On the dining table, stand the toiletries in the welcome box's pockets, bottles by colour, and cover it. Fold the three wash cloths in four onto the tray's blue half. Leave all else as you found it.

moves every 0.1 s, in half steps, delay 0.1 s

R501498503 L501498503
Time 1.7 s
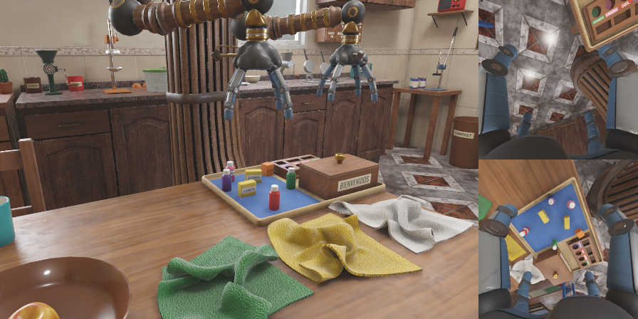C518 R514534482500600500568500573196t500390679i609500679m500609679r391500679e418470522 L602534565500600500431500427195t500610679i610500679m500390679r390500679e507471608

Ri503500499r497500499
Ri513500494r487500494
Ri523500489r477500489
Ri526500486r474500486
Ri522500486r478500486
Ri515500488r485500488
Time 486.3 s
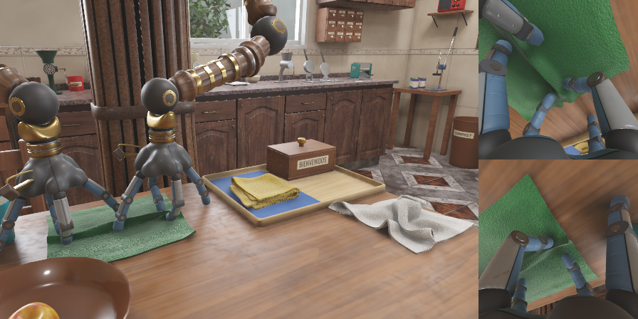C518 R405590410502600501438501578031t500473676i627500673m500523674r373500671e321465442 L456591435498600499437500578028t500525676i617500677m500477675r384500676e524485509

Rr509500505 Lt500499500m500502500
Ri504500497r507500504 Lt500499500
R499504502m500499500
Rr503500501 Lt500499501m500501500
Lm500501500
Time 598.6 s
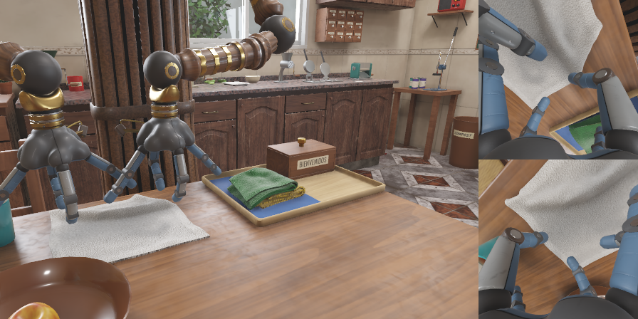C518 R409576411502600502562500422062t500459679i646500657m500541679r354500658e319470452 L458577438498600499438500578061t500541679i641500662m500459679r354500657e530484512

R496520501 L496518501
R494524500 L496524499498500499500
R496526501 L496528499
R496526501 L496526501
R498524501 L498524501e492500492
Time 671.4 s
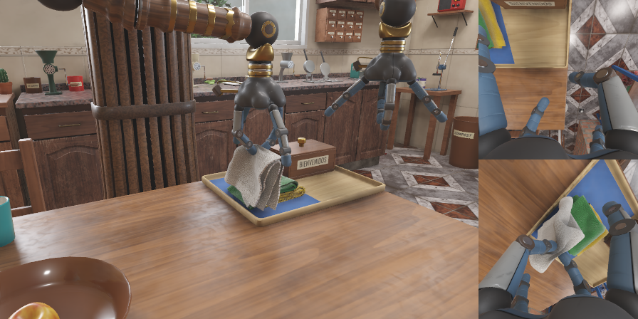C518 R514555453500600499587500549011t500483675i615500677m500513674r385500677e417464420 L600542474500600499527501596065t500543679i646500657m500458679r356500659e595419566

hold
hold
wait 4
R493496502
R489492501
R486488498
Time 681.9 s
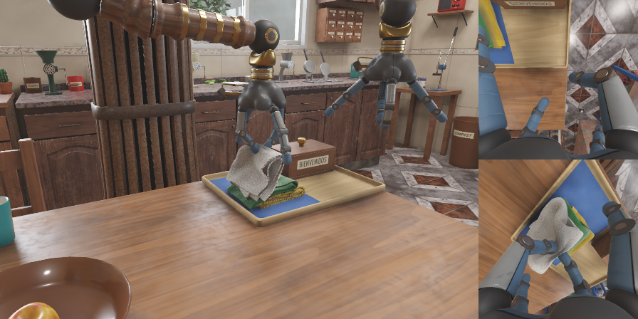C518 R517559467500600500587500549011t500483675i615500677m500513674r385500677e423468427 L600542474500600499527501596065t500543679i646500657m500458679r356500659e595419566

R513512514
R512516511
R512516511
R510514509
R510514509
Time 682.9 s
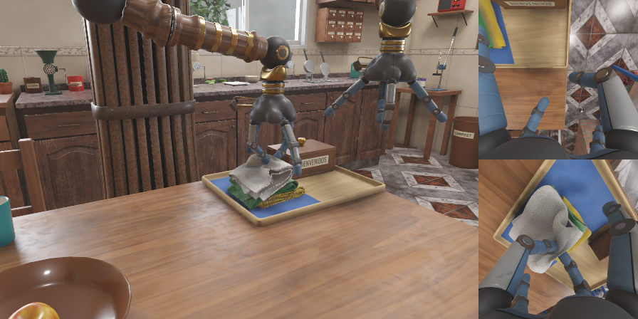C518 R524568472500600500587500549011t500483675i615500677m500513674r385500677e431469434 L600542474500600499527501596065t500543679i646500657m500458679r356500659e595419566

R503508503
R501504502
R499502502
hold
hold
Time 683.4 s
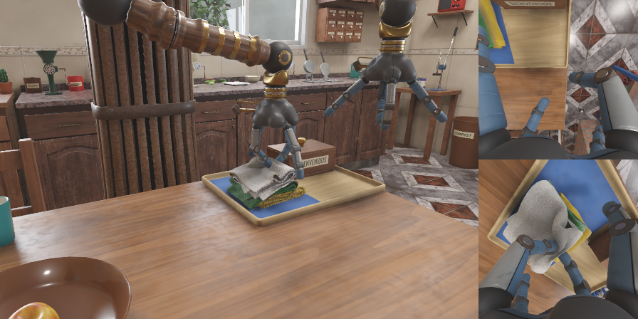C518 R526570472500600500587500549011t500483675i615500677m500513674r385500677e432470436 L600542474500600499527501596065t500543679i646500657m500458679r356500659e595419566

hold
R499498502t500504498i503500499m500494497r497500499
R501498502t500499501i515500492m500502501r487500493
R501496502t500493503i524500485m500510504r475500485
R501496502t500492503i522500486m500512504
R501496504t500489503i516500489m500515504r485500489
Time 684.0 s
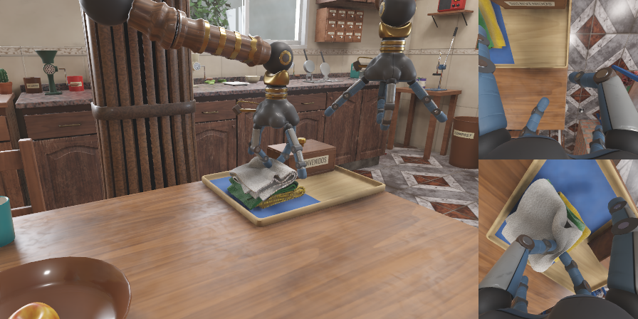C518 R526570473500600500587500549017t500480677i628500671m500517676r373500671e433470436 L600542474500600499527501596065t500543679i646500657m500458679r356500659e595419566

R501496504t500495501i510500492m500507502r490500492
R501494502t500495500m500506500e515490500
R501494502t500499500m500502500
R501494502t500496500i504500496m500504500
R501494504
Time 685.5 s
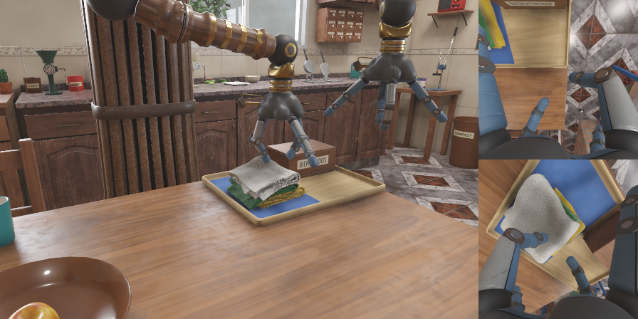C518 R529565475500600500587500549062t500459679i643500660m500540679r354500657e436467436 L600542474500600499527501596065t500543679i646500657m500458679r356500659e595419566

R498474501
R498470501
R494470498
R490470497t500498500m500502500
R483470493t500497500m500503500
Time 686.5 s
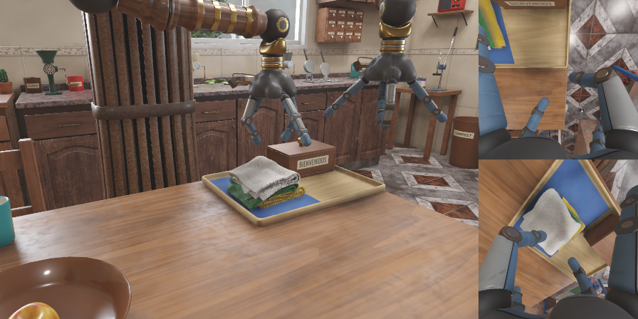C518 R522551471501600500587500549070t500455679i643500660m500545679r354500657e428465427 L600542474500600499527501596065t500543679i646500657m500458679r356500659e595419566

R454480478
R453482475
R449482474
R447484472e457492474
R442488470
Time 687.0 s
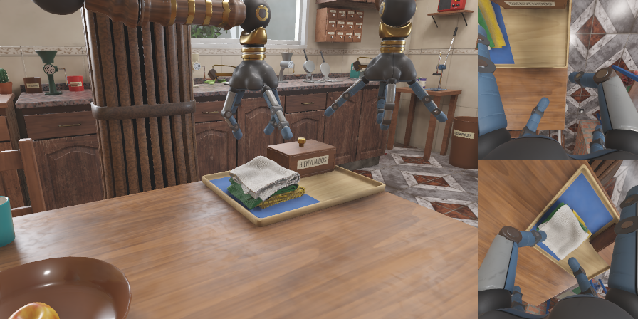C518 R508545463501600500587499549070t500455679i643500660m500545679r354500657e411465419 L600542474500600499527501596065t500543679i646500657m500458679r356500659e595419566

R438490467
R436492467
R434492466
R434492466
R438492467
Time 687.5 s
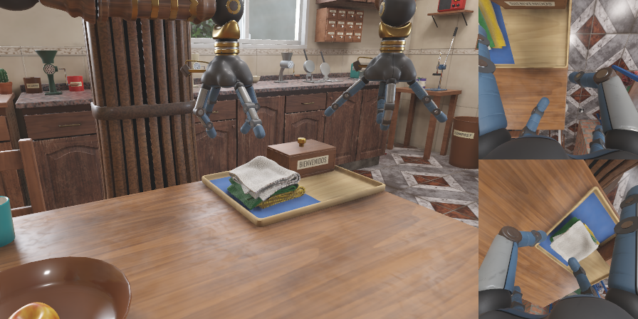C518 R493543455501600500587499549070t500455679i643500660m500545679r354500657e396465414 L600542474500600499527501596065t500543679i646500657m500458679r356500659e595419566

R445494473e456484480
R452496477e463484482
R465496483e473490491
R476496488
hold
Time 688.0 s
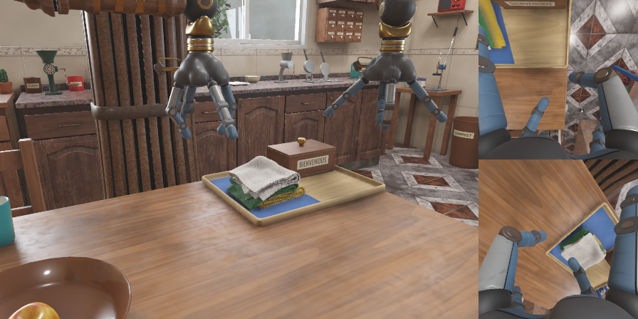C518 R480541447501600500587499549070t500455679i643500660m500545679r354500657e382461410 L600541474500600499527501596065t500543679i646500657m500458679r356500659e595419566

hold
R498500501
hold
R496500501500498500500
R494502500500496500500
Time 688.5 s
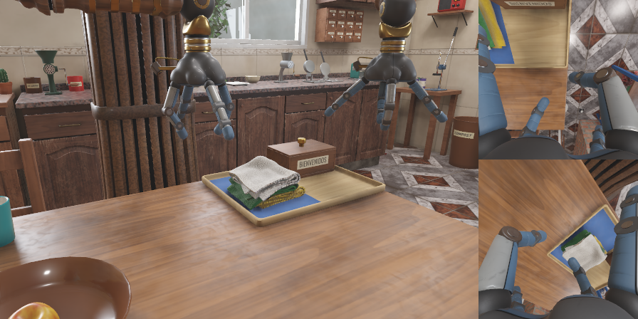C518 R479541447500600500587500549070t500455679i643500660m500545679r354500657e381461410 L600542474500600499527501596065t500543679i646500657m500458679r356500659e595419566

R491508502500492500500
R486518505500486500500
R483526508500480500500
R479530509500474500500
R475536510500470500500
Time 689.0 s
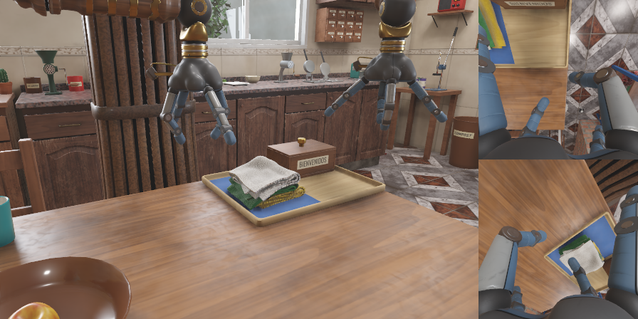C518 R476546448500600500580500560070t500455679i643500660m500545679r354500657e380459408 L600542474500600499527501596065t500543679i646500657m500458679r356500659e595419566

R475538508500470500500
R475538508500470500500
R475536510500470500500
R475536510500470500500
R475538510502470501500
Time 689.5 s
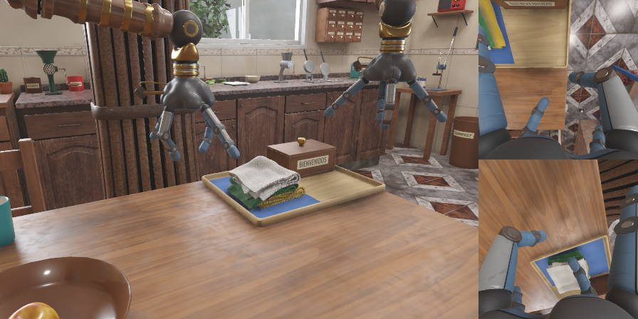C518 R470556450500600500561501579070t500455679i643500660m500545679r354500657e380457407 L600542474500600499527501596065t500543679i646500657m500458679r356500659e595419566

R475538510502470501500
R475538508500470500500
R475538508500470500500
R475536510500470500500
R477536510500470500500
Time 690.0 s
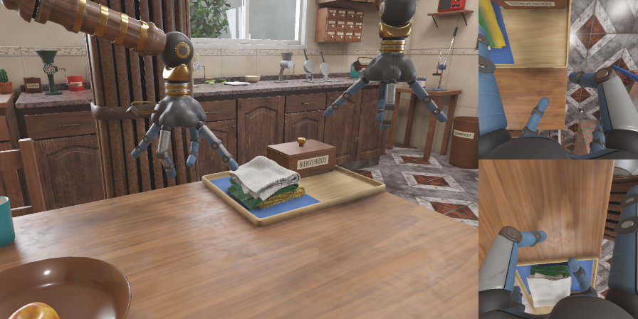C518 R464567452499600500535500594070t500455679i643500660m500545679r354500657e381455405 L600542474500600499527501596065t500543679i646500657m500458679r356500659e595419566

R479538509501472498500
R483536508501478498500
R488532505500488500500
R495526503
R499524504
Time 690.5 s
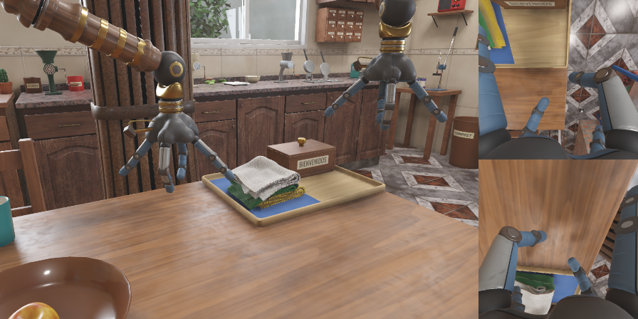C518 R460577454500600500513500599070t500455679i643500660m500545679r354500657e384455405 L600542474500600499527501596065t500543679i646500657m500458679r356500659e595419566

R499524502500500500500
R499522502
R501518502
R499512502
R498508499
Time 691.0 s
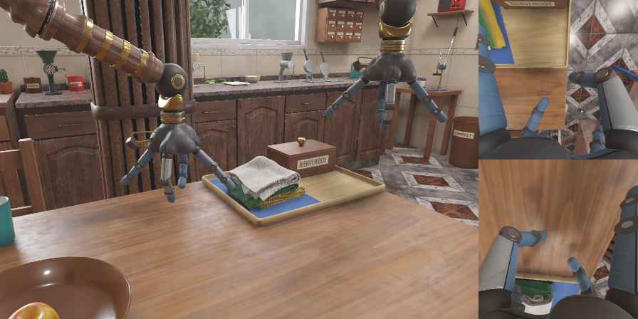C518 R460584455499600500513500599070t500455679i643500660m500545679r354500657e386458407 L600542474500600499527501596065t500543679i646500657m500458679r356500659e595419566

hold
hold
hold
R500500500
R502500501
R504498501
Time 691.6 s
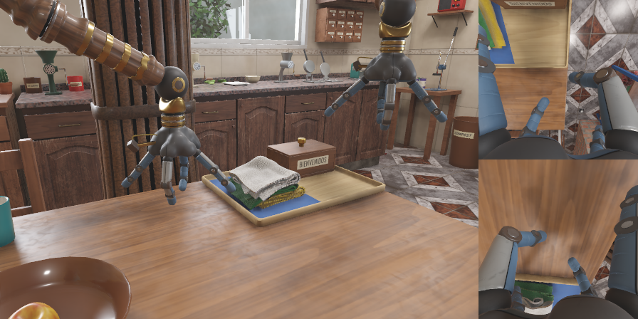C518 R460585455499600500513500599070t500455679i643500660m500545679r354500657e386459408 L600542474500600499527501596065t500543679i646500657m500458679r356500659e595419566

R506500500
R509500498501500498500
R509500496
R509500496
R509500498
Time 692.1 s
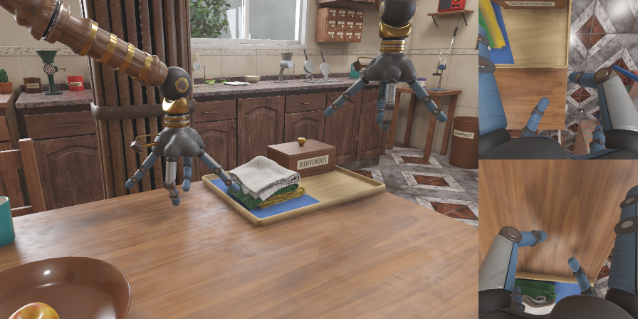C518 R463585454500600500513500599070t500455679i643500660m500545679r354500657e387459408 L600542474500600499527501596065t500543679i646500657m500458679r356500659e595419566

R509500498
R507498498
R507498498
R505500497
R505500497
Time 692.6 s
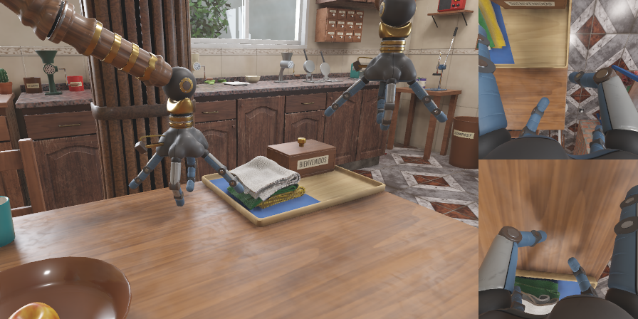C518 R466585453500600500513500599070t500455679i643500660m500545679r354500657e389459408 L600542474500600499527501596065t500543679i646500657m500458679r356500659e595419566

R507498498
R507498498
R505500497
R505500497
R507498498
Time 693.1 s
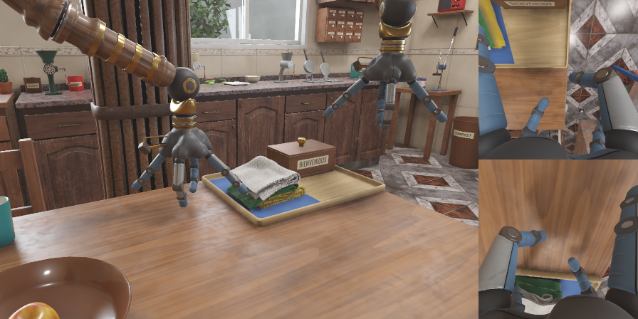C518 R468586452500600500513500599070t500455679i643500660m500545679r354500657e391459409 L600542474500600499527501596065t500543679i646500657m500458679r356500659e595419566

R505498497
R503498495
R502498492
R498498491
R491494494
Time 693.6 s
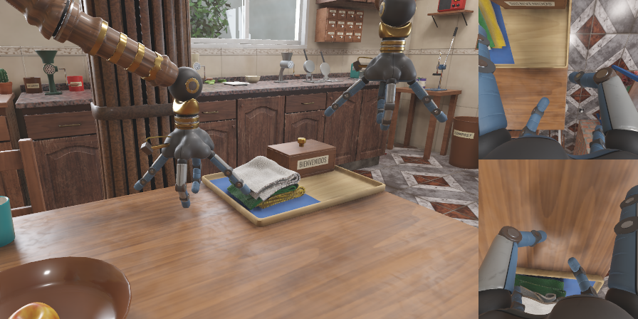C518 R470585451500600500513500599070t500455679i643500660m500545679r354500657e392459408 L600542474500600499527501596065t500543679i646500657m500458679r356500659e595419566

R485492494
R484490492
R484490492
R487492495
R488494497
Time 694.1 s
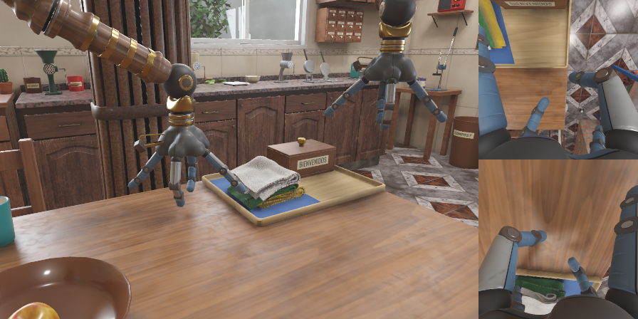C518 R467583448500600500513500599070t500455679i643500660m500545679r354500657e389457406 L600541474500600499527501596065t500543679i646500657m500458679r356500659e595419566

R490494497
R492496498
hold
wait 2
R495500503
R492502506
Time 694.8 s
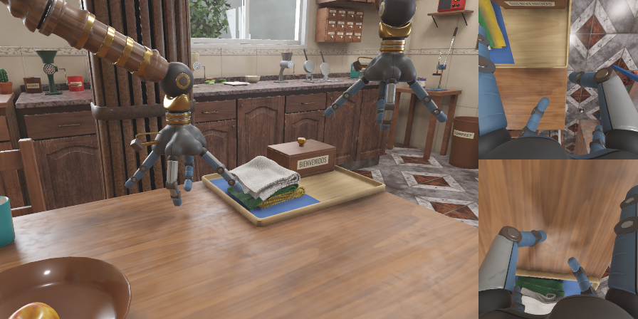C518 R465582448500600500513500599070t500455679i643500660m500545679r354500657e387456406 L600542474500600499527501596065t500543679i646500657m500458679r356500659e595419566

R491504510
R488504515
R483506518
R482508520
R487510519
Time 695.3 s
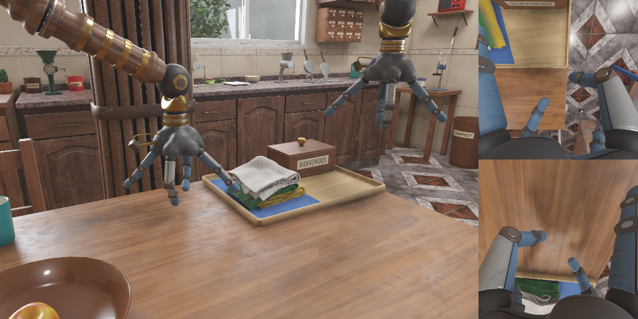C518 R462584451500600500513500599070t500455679i643500660m500545679r354500657e386458407 L600542474500600499527501596065t500543679i646500657m500458679r356500659e595419566

R489512518
R495512511
R502510507
R508508502
R508504500
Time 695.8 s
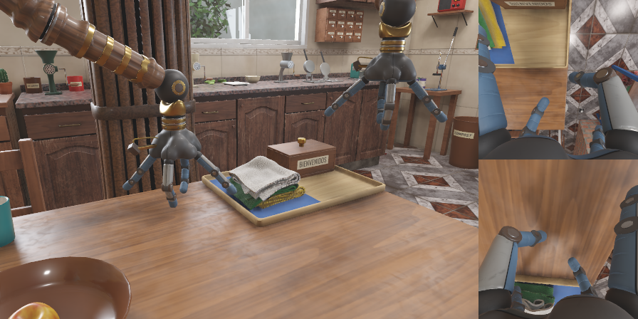C518 R461587454500600500513500599070t500455679i643500660m500545679r354500657e386460409 L600542474500600499527501596065t500543679i646500657m500458679r356500659e595419566

R509500498
R509500496
R507500496
R507498496
R507498498
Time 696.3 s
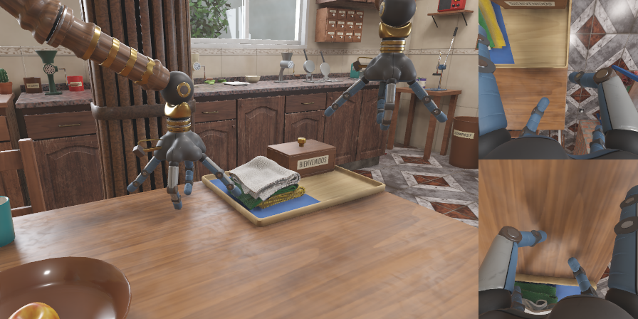C518 R464588454500600500513500599070t500455679i643500660m500545679r354500657e389461409 L600542474500600499527501596065t500543679i646500657m500458679r356500659e595419566

R507500498
R506500500
R505498497
R505498497
R507500498
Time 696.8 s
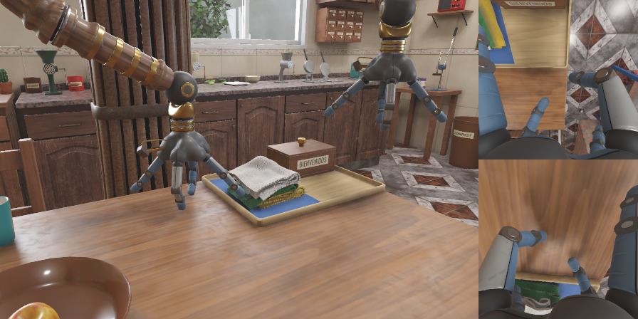C518 R467588453500600500513500599070t500455679i643500660m500545679r354500657e390461410 L600542474500600499527501596065t500543679i646500657m500458679r356500659e595419566

R507500498
R505498497
R505498497
R505498497
R505498495
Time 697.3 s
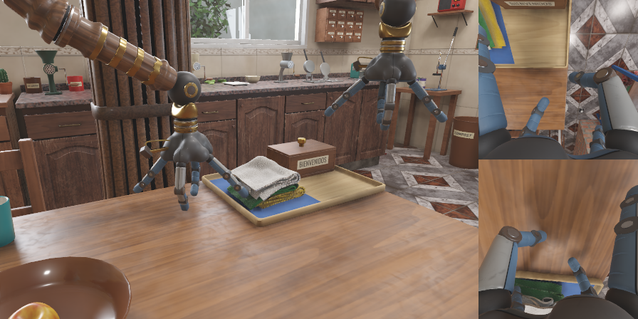C518 R469588452500600500513500599070t500455679i643500660m500545679r354500657e392461410 L600542474500600499527501596065t500543679i646500657m500458679r356500659e595419566

R503500495
R500498494
R496496493
R492494492
R487492493
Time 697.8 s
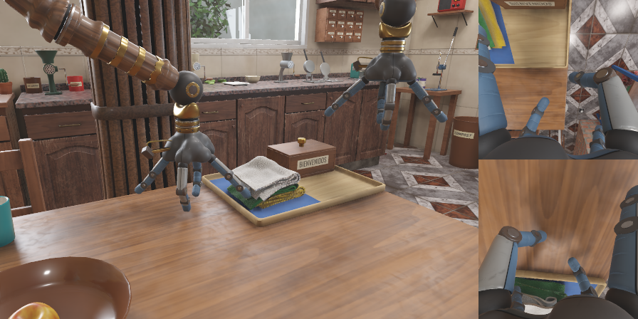C518 R470587450500600500513500599070t500455679i643500660m500545679r354500657e392460409 L600542474500600499527501596065t500543679i646500657m500458679r356500659e595419566

R483490493
R483490493
R487492495
R489494495
R491494496
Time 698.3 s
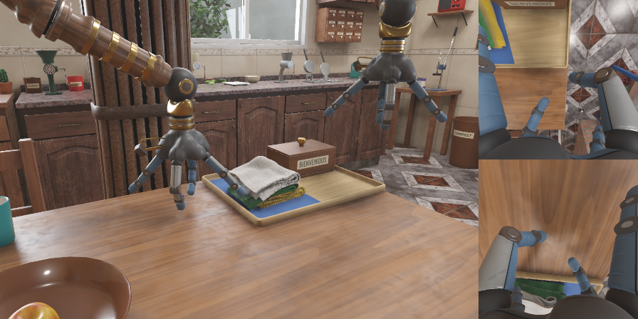C518 R467585448500600500513500599070t500455679i643500660m500545679r354500657e389458407 L600541474500600499527501596065t500543679i646500657m500458679r356500659e595419566

R492496498
hold
hold
hold
R497494503
R497488505
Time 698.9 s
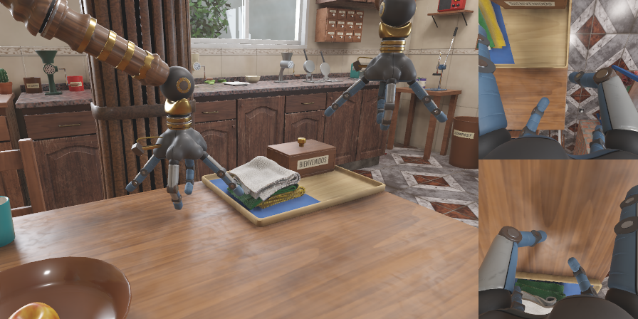C518 R466585447500600500513500599070t500455679i643500660m500545679r354500657e388457407 L600542474500600499527501596065t500543679i646500657m500458679r356500659e595419566

R496480509
R496472514500502500500
R496466515
R495464517
R498462522
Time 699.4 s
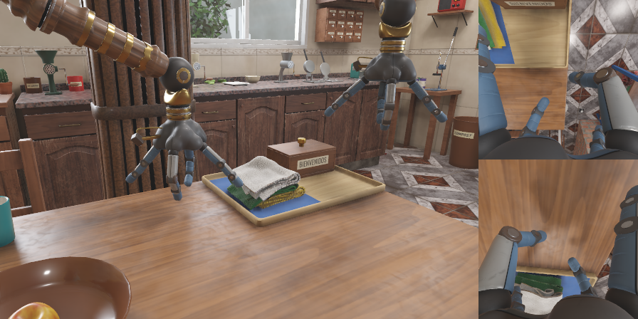C518 R465579450500600500514500599070t500455679i643500660m500545679r354500657e387456405 L600542474500600499527501596065t500543679i646500657m500458679r356500659e595419566

R501464527
R508472539
R516482550
R521488555
R523488554
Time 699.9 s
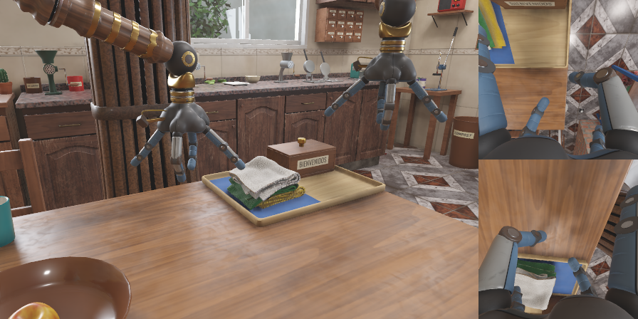C518 R467570459500600500514500599070t500455679i643500660m500545679r354500657e389456406 L600542474500600499527501596065t500543679i646500657m500458679r356500659e595419566

R523488556
R523490556
R523490556
R521492553
R522496551
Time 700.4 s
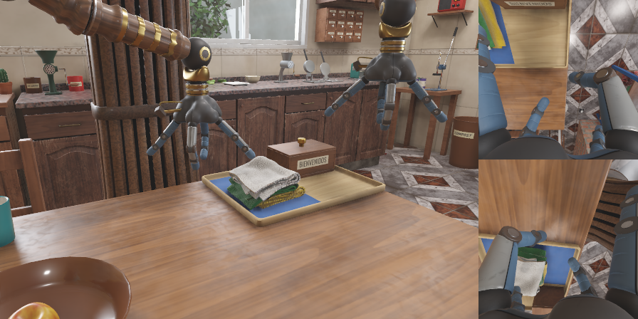C518 R475567476500600500514500599070t500455679i643500660m500545679r354500657e401463413 L600542474500600499527501596065t500543679i646500657m500458679r356500659e595419566

R520500542
R515508531
R509512521
R507516514
R505518512
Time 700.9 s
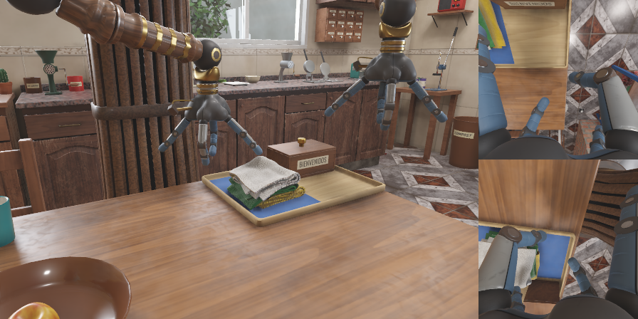C518 R480569485500600500514500599070t500455679i643500660m500545679r354500657e407467419 L600542474500600499527501596065t500543679i646500657m500458679r356500659e595419566

R502516509
R501516504
R499516502
R499516502
R499516502
